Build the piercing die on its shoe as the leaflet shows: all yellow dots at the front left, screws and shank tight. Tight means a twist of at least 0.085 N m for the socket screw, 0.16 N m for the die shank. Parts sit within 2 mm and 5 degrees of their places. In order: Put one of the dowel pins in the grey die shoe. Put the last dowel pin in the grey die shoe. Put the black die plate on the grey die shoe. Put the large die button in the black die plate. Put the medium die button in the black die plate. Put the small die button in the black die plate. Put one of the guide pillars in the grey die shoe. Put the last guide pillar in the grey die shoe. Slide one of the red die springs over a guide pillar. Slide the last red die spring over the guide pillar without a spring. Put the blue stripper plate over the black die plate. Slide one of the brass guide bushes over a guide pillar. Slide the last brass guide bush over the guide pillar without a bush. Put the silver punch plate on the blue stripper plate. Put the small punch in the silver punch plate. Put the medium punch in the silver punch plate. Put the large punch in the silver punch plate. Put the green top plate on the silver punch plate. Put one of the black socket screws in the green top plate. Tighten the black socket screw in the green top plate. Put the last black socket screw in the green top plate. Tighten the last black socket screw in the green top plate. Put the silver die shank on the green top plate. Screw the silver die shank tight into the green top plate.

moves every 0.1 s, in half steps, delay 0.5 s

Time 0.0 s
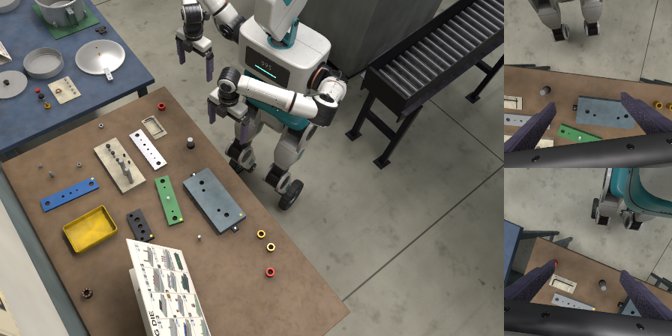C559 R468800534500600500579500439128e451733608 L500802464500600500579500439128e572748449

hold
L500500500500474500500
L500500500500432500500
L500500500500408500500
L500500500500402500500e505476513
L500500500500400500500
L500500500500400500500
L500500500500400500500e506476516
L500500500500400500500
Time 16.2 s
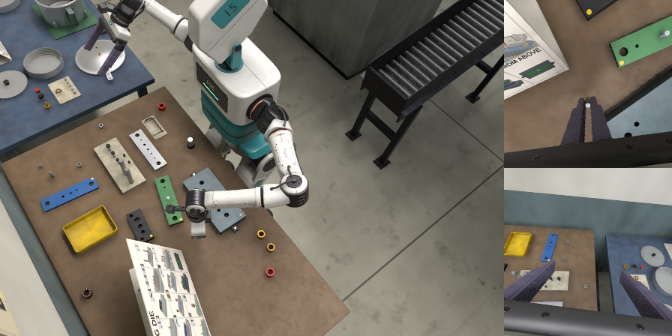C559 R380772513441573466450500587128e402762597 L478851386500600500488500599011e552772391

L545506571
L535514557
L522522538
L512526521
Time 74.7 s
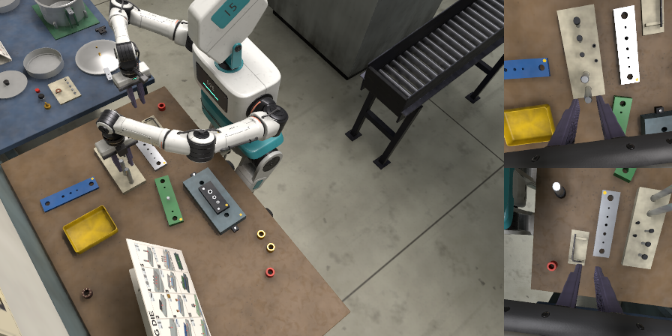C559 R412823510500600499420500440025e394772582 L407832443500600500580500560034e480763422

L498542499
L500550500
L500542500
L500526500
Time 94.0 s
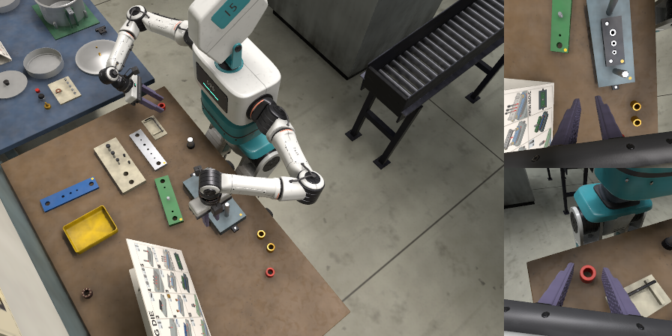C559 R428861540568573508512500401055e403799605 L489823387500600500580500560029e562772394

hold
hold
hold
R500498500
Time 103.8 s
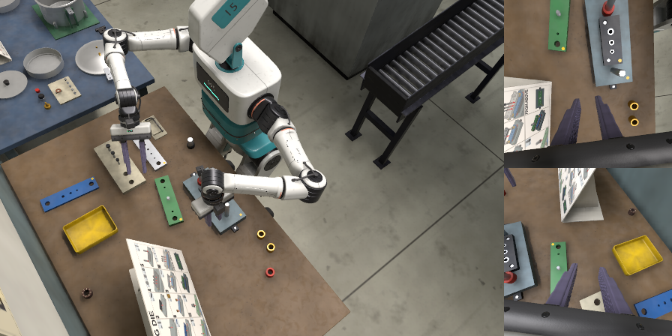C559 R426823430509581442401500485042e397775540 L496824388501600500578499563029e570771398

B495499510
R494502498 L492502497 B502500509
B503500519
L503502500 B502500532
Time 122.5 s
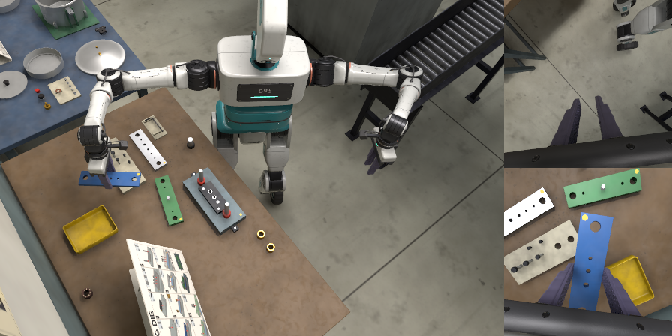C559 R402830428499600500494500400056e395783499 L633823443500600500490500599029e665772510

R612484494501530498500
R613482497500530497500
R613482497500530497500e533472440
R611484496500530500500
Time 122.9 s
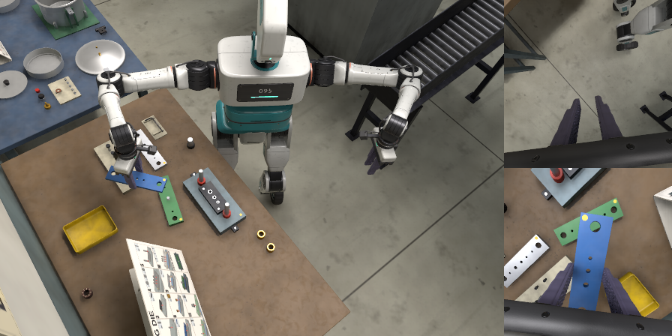C559 R426828427500600500472499404056e397781492 L633823443500600500490500599029e665772510

R611486496500530500500
R611492496500530497500
R607500495498528499500
R594514496498526499500
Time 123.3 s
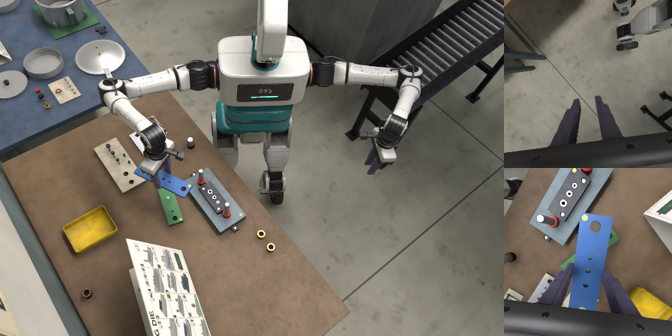C559 R450825427500600500450500413056e403776480 L633823443500600500490500599029e665772510

R574524499501522498500
R548528498501516498500
R528524498498512499500
R513512499e502498497
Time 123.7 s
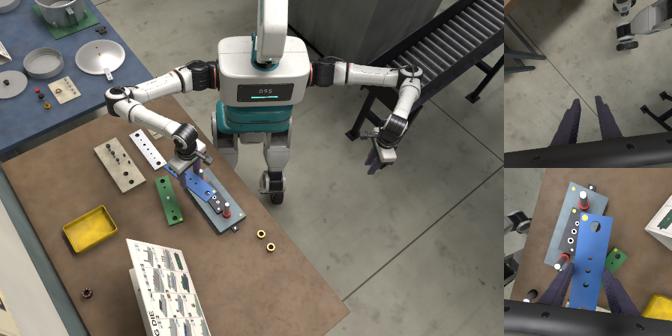C559 R474824426500600500431500427056e414772465 L633823443500600500490500599029e665772510

R504500501e500494500
Re500498500
hold
hold
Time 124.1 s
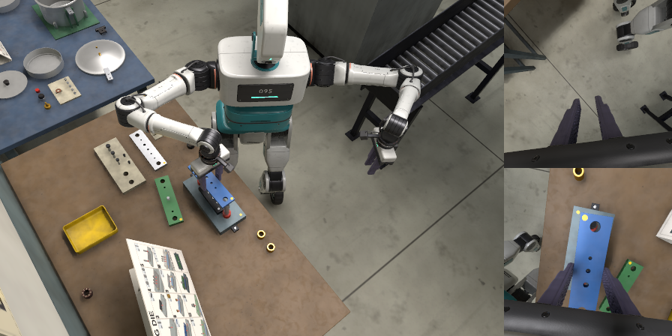C559 R487830425500600500422500437056e421772459 L634823443500600500490500599029e665772510

R500502500
R500508500500502500500
R499512502
R500510503
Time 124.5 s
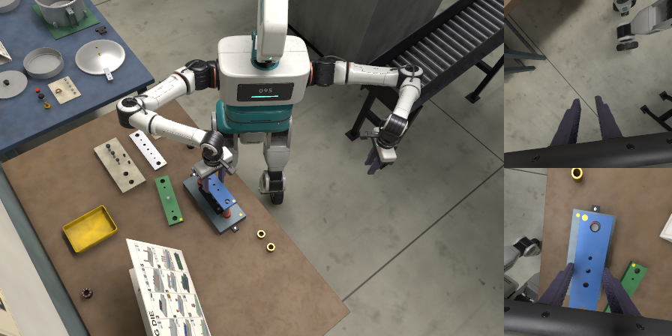C559 R489832425500600499420500440056e421772458 L633823443500600500490500599029e665771510

R500514503
R500520500
R500532500
R502540501
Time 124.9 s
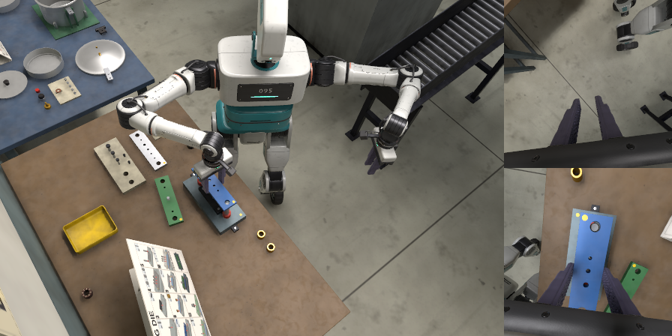C559 R489834425500600499420500440056e421773458 L634823443500600500490500599029e665772510

R500544500
R500542500e501510498
R499534502
R500522500
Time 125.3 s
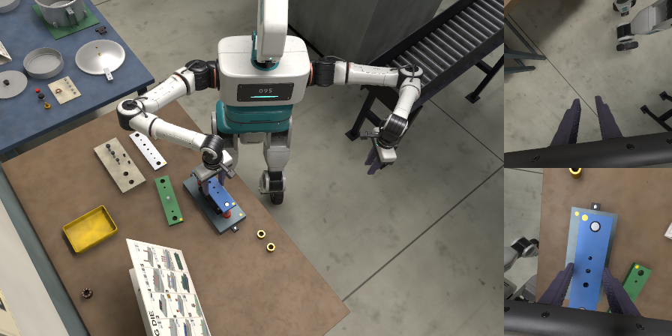C559 R489839425500600499420500440056e421776458 L634823443500600500490500599029e665772510

R502508501
hold
hold
R499500502500500500514
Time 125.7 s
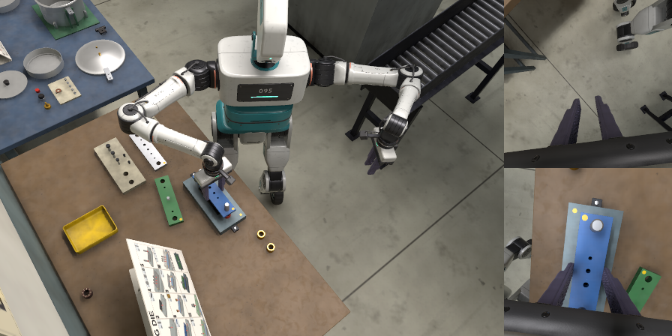C559 R489850425500600499420500440056e421779457 L633823443500600500490500599029e665772510

R500500500500500500511
hold
hold
R499500502
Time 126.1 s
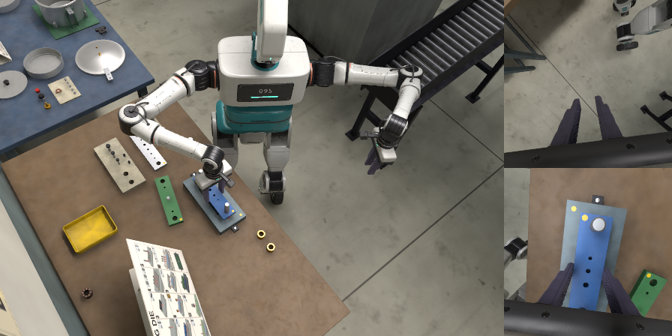C559 R489852425500600499420500440056e421780457 L634823443500600500490500599029e665772510

hold
hold
hold
hold
hold
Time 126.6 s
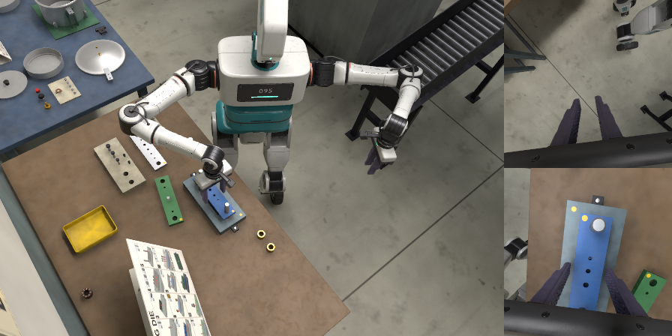C559 R489852425500600499420500440067e421780457 L634823443500600500490500599029e665772510

R500484500
R497462500
R494438501
R486424502
R473422503
R459426505
R443440508
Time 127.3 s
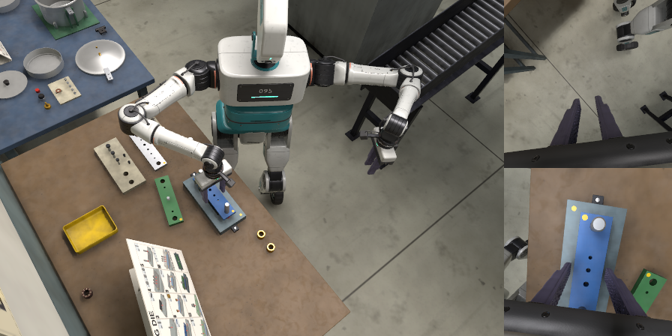C559 R489851425500600499420500440067e421779457 L634823443500600500490500599029e665772510

R433454511
R439466510
R453476508e479492529
R473486503502500501500
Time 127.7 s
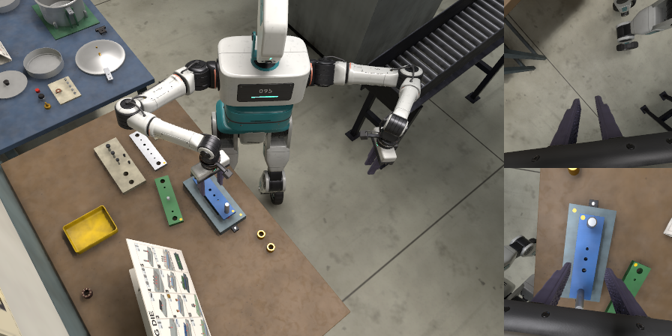C559 R486836426500600499420500440067e418774460 L634823443500600500490500599029e665772510

hold
hold
hold
B500500499
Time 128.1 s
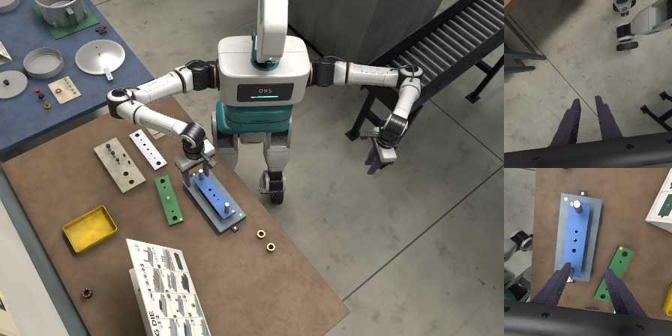C559 R471824428501600499420500440067e410772470 L633823443500600500490500599029e665772510

B500500492
B500500479
L498500499 B500500464
R497500500 B500500450
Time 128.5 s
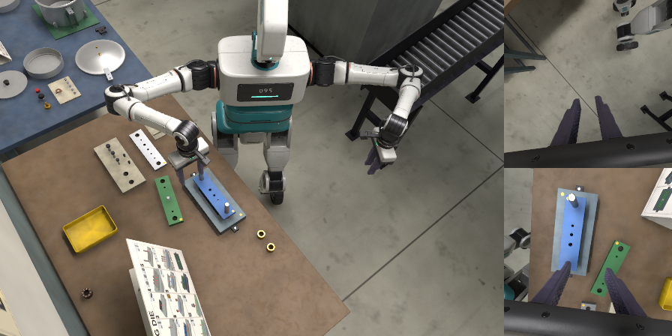C559 R469823428500600500420500440067e409772471 L634823443500600500490500599029e665772510

L498500499 B501500440
R499500502 L498500499 B501500433
L498500499 B501500429
B500500429
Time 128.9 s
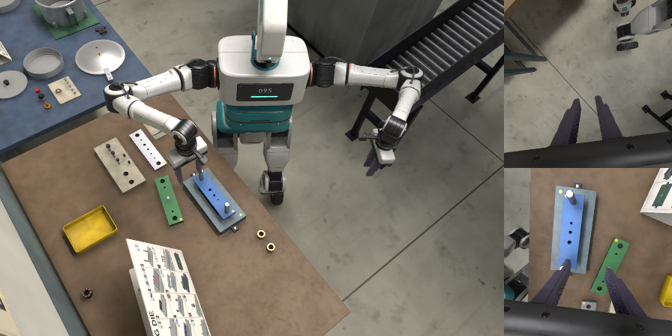C559 R465823431500600500417500444067e406772478 L630823439500600500494500600029e664772502

B500500432
B500500438
B501500447
B501500460
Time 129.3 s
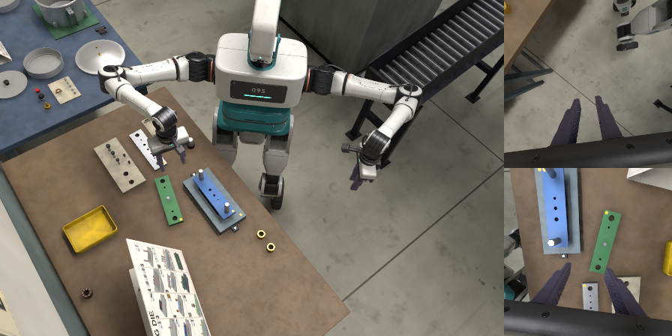C559 R447823445500600500408500460067e397772504 L610824421500600500513500599029e654771475

B500500474
R501500498 L503500500 B500500488
L504500501
R502500497
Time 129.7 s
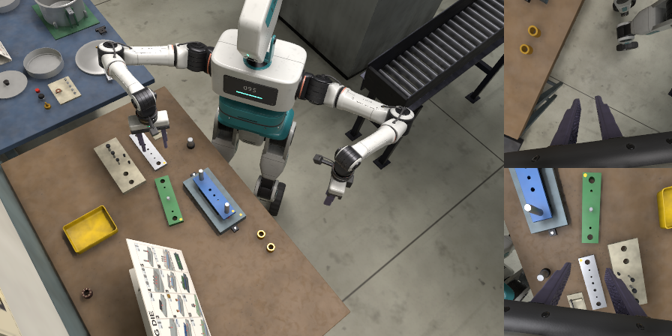C559 R430823463500600500402500479067e394772529 L586823408500600500532500595029e641771453

R501500498 L500500500
hold
hold
hold
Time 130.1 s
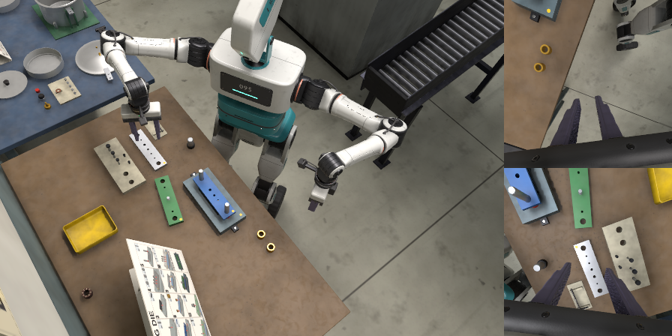C559 R426823470500600500401500486067e394772536 L577823404500600500539500592029e637771447

R502484514 L480494493500500500524
R505472531 L458492487
R506484556 L437510482
R508502575 L425534478
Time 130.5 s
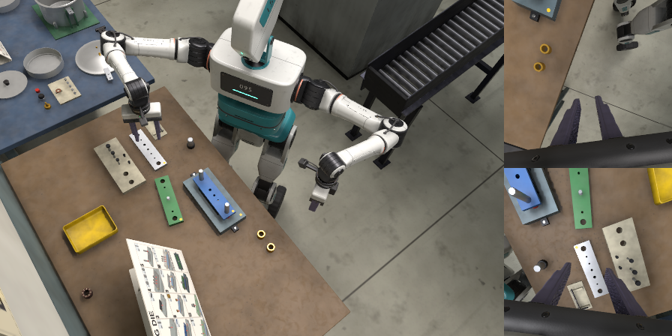C559 R426823469500600500401500486067e394772535 L578823404500600500538500592029e637772447

R507516569 L422548478
R507522552 L423554477
R505516528 L424558475499502502500
R501506508 L424558475e437502465
